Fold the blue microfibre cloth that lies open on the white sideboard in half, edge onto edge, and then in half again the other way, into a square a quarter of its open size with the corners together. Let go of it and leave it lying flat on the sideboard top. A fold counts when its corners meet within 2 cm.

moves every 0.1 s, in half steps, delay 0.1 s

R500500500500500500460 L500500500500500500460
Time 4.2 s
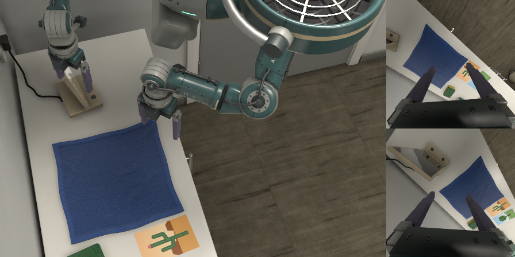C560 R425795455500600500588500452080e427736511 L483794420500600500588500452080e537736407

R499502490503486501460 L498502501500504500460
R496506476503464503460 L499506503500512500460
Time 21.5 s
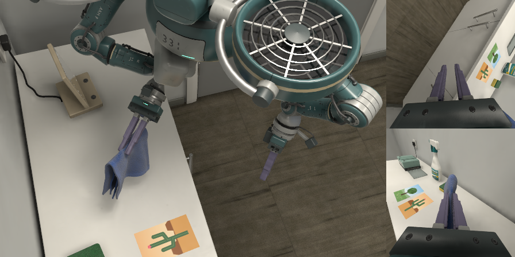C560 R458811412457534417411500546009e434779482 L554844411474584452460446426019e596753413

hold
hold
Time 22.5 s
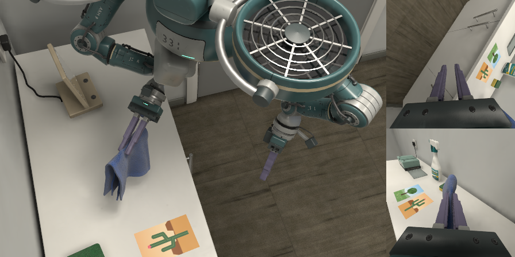C560 R458811412457534417411500546009e434779482 L554844411474584452460446426019e596753413

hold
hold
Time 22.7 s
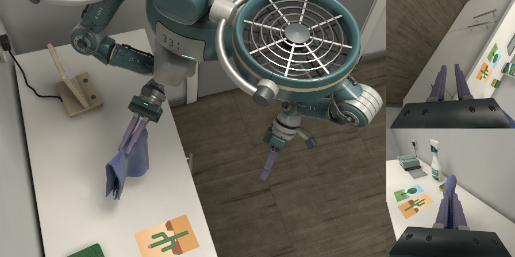C560 R458811412457534417411500546009e434779482 L554844411474584452460446426019e596753413

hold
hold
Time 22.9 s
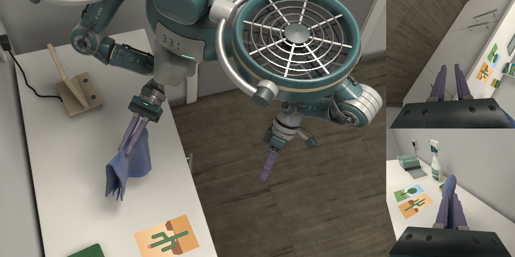C560 R458811412457534417411500546009e434779482 L554844411474584452460446426019e596753413

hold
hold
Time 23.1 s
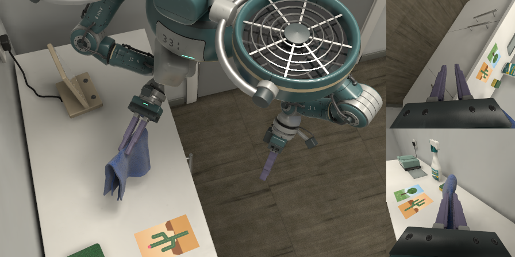C560 R458811412457534417411500546009e434779482 L554844411474584452460446426019e596753413

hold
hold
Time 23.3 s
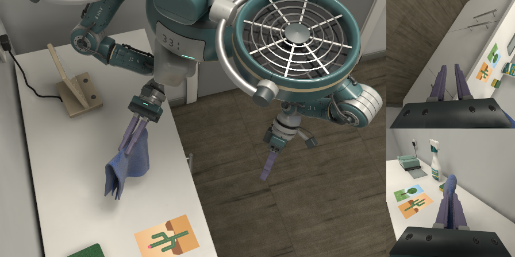C560 R458811412457534417411500546009e434779482 L554844411474584452460446426019e596753413

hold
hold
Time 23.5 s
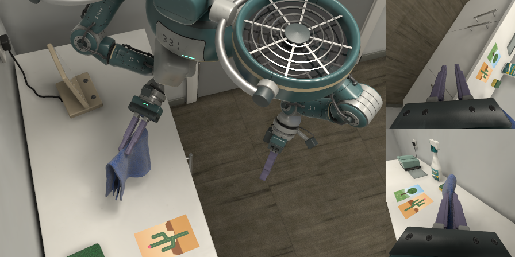C560 R458811412457534417411500546009e434779482 L554844411474584452460446426019e596753413

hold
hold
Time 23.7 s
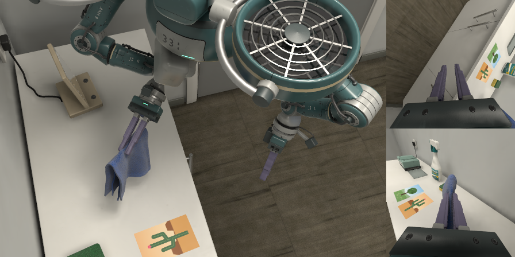C560 R458811412457534417411500546009e434779482 L554844411474584452460446426019e596753413

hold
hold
